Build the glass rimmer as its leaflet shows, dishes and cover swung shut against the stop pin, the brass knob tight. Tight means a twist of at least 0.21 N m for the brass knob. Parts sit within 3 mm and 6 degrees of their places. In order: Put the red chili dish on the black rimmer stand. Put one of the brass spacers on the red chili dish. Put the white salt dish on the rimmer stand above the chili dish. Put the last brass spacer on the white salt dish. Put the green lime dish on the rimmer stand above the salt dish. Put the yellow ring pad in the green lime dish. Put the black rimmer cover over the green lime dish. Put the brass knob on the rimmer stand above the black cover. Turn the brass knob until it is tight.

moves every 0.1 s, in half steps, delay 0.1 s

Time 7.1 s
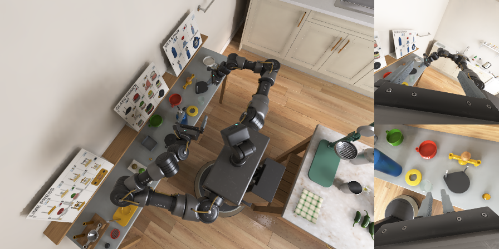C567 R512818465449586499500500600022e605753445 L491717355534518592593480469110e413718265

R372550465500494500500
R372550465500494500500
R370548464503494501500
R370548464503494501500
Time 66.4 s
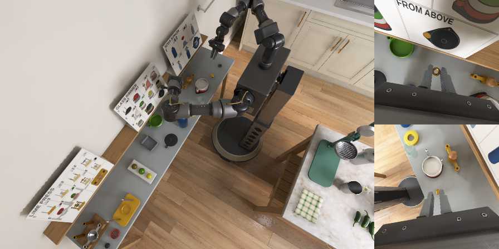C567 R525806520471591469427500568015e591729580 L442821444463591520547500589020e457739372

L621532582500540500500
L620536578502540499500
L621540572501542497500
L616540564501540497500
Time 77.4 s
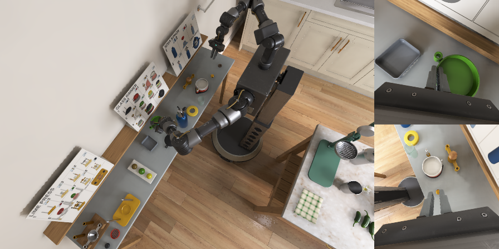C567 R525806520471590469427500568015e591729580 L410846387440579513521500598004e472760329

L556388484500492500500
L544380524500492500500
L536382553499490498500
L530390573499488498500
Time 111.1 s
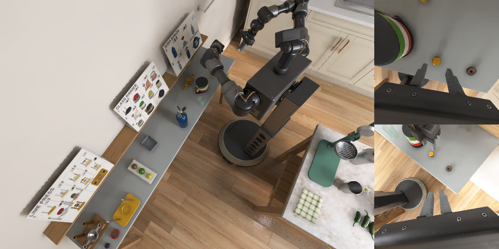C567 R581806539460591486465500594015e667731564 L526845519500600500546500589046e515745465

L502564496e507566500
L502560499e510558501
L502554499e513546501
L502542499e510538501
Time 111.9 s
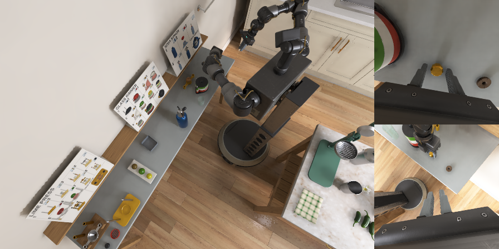C567 R581806539460591486465500594015e667731564 L527861519500600500546500589046e518762466

hold
L500500500498500501460
L499500498498500501460
L500500500500500500460
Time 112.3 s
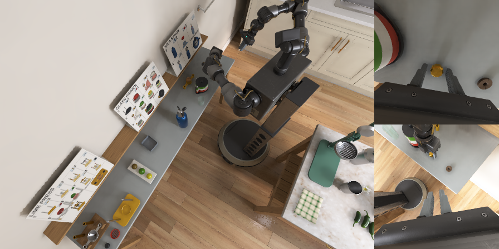C567 R581806539460591486465500594015e667731564 L527862519500600500546500589046e518762466

hold
L500498500500500500469
hold
hold
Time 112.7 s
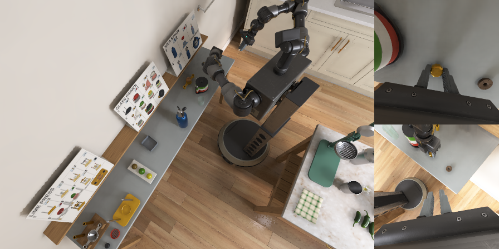C567 R581806539460591486465500594015e667731564 L527862519500600499546501589029e518763466

hold
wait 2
L499478498
L498456497500498500500
L488432484500492500500
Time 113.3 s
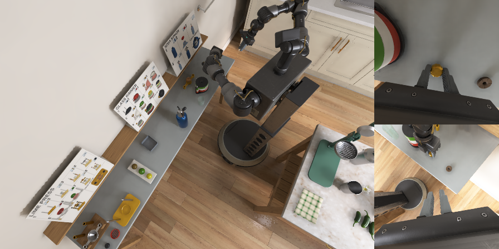C567 R581806539460591485465500594015e667731564 L527859519500600499546501589029e518762466

L480420465500484500500
L463410445500478500500
L455408432499476498500
L443412425499478498500e411424433
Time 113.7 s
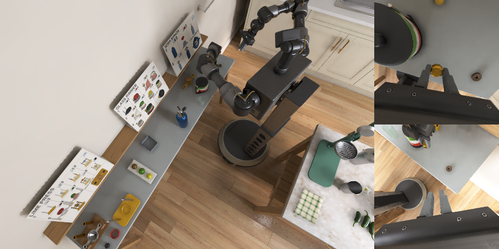C567 R581806539460591485465500594015e667732564 L522844512499600500536500593029e507751461

L437422419499478498500e419422428
L428446413499472498500e421442420
L424470406497462499500
L427496411497460499500
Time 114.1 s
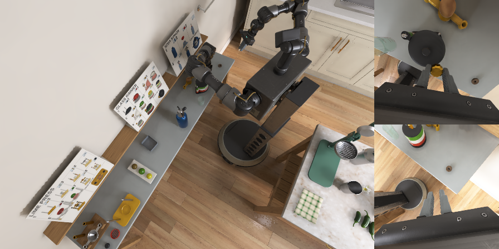C567 R581806539460591485465500594015e667732564 L510831496500600500520500598029e490738447

L435512420499464498500
L451522441500474500500
L466520458500482500500
L483512477498490501500
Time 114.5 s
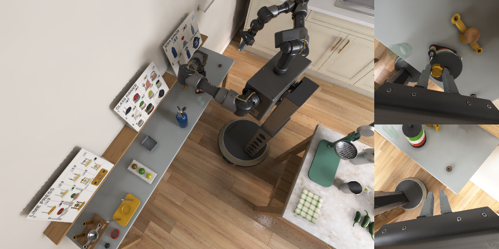C567 R581806539460591486465500594015e667732564 L498833482500600500498500600029e478739432

hold
L499500498
hold
hold
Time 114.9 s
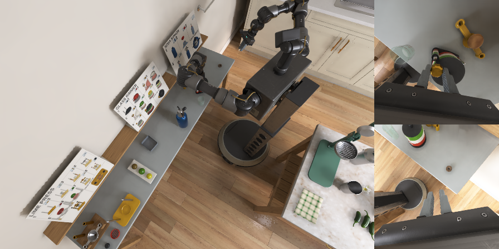C567 R581806539460591486465500594015e667732564 L497834480500600499495501600029e477740430

hold
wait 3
L489498493
L478498488
L476498484
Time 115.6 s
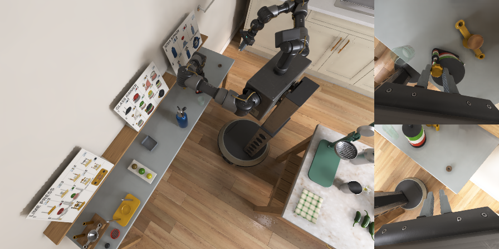C567 R581806539460591485465500594015e667732564 L496834480500600499495501600029e476740429

L484502489
L491506494
L497512499
L500518500
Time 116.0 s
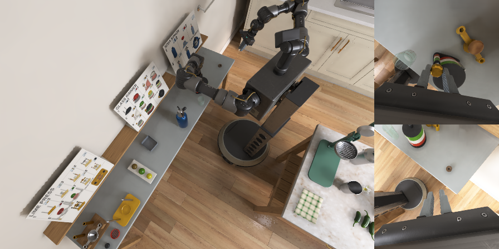C567 R581806539460591486465500594015e667732564 L493835478500600499495501600029e475740426

L500520500
L500518500
L500512500
L500506500
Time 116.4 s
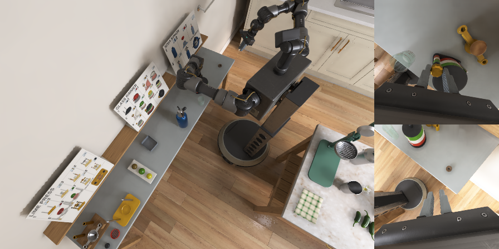C567 R581806539460591486465500594015e667732564 L493838478500600499495501600029e475743427

hold
hold
L500502500500546500500e503488505
L500502500500594500500
L500502500500624500500
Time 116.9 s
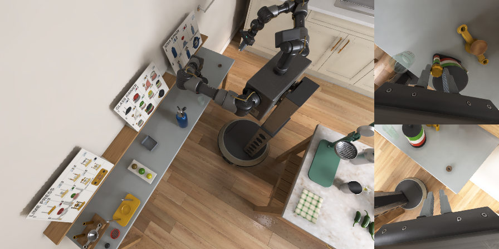C567 R581806539460591486465500594015e667731564 L493839478500600499503501600029e475743427

L501502502500626500500e509472511
Re499492498 L501502502500626500500
L501502502500626500500
L501502502500626500500
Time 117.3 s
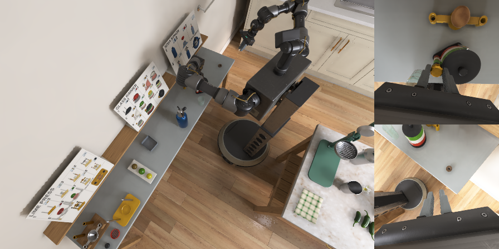C567 R581806539460591486465500594015e667731564 L493839478499600499575501566029e477737429

L501502502500626500500
L501502502500626500500e506486506
L501502502500628500500e500496500
L503502501500626500500e498502497
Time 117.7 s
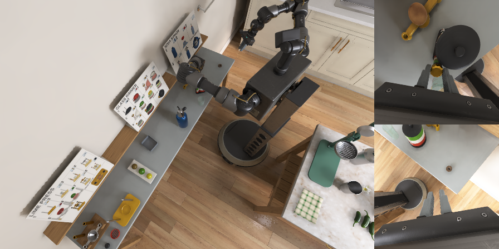C567 R581806539460591486465500594015e667731564 L493839478499600500599501488029e478733431

L503502501500626500500
L503502501500626500500e500498500
L503502501500626500500e495506496
L503502501500626500500
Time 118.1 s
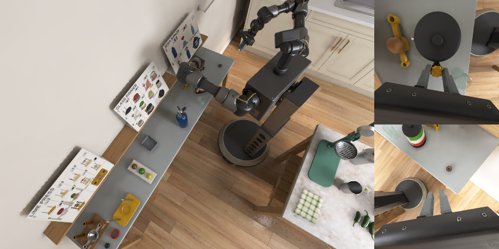C567 R581806539460591486465500594015e667731564 L493839478499600501558501419029e478733431

L503504501502620499515
L503504501500582500512
hold
L500498500500508500500
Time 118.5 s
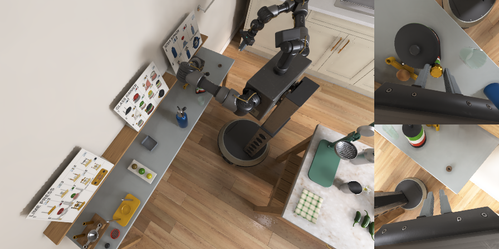C567 R581806539460591486465500594015e667730564 L493839478500600501488501401043e478732431

L499498498500492500500
L499498498500450500500
L500500500500402500500
L501500502502372499500
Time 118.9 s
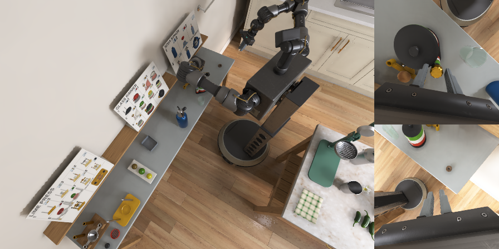C567 R581806539460591486465500594015e667730564 L493839478500600501494501400041e478732431

L499502503502364499500e492522491
L498500501500366500500
L498500501500366500500
L500500500500366500500
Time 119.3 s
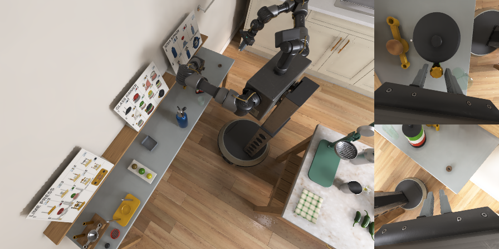C567 R581806539460591486465500594015e667730564 L493839478499600501572501431041e477737429

L499500498500364500500
L499500498499364498500
L499500498500366500500
L500500500500364500500
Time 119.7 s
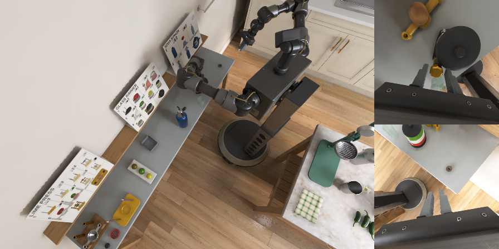C567 R581806539460591486465500594015e667730564 L493839478499600500599501512041e475742427

L500500500500364500500e496506498
Re500498500 L500500500500364500500e500498500
L501500497500366500500e500492500
L502500499500366500500e500498500
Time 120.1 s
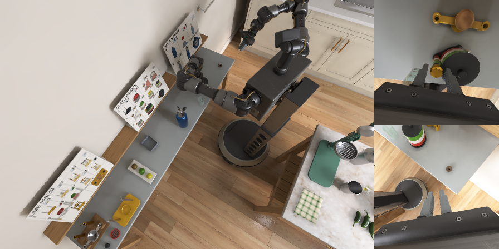C567 R581806539460591486465500594015e667730564 L492839478500600500552500586041e475745427

L499500498500366500500
Re500498500 L499500498500364500500e500500500
L501500497500364500500
L502500499500366500500e500496500
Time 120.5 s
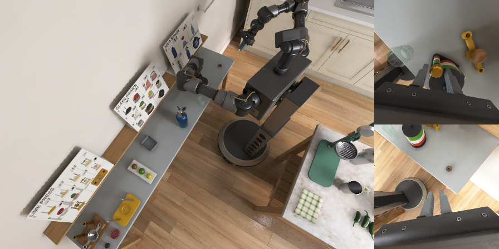C567 R581806539460591486465500594015e667730564 L493839478500600500465500594041e474746426

Re500498500 L503500501499366498500e499500498
Re503504501 L500500500499366498500e498500501
Re500502500 L501500502500374500460e499498498
L502500499500414500500
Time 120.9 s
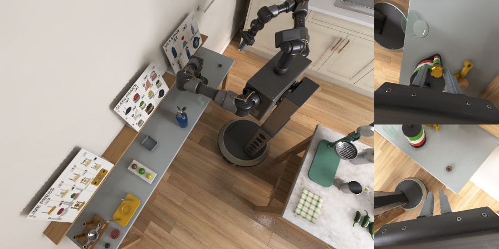C567 R581806539460591486465500594015e667730564 L493839478501600500405501532041e474746426

hold
hold
hold
hold
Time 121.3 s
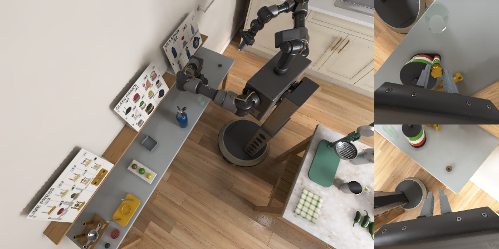C567 R581806539460591486465500594015e667730564 L493839478500600500400500495029e474745426

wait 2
L500500500500548500500e503488505
L500500500500598500500
L500500500500632500500
L501500502500636500500e505472508
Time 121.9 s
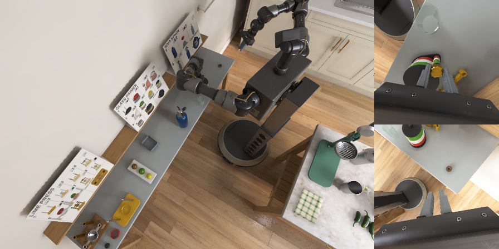C567 R581806539460591486465500594015e667730564 L493839478500600500403500523029e475744427

L501500502502636499500
L501500502502634499500e510468512
L501500502500634500500
L501500502501636502500
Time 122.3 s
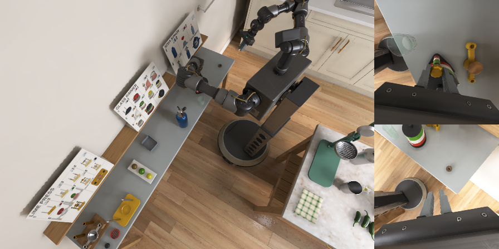C567 R581806539460591486465500594015e667730564 L493839478501600500457500590029e476739428

L502500503501634502500
L502500503503634501500e507484507
L504500502502634499500
L504500502502634499500e499500498
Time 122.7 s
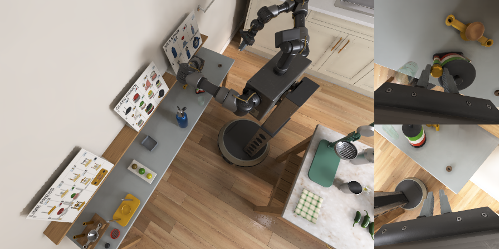C567 R581806539460591486465500594015e667730564 L493840478500600500544500590029e478734431

L504500502502634499500
L504500502502634499500e494510494
Re501508502 L504500502502634499500
L506500501502634499500e498504497
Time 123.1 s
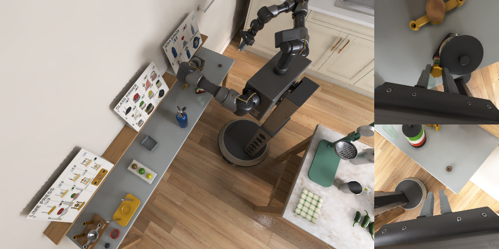C567 R581806539460591486465500594015e667730564 L493840478500600500597500522029e478733431

L506500501502634499500
L504500500502634499500e497506495
L504500500502636499500
L504500500502636499500e493512493
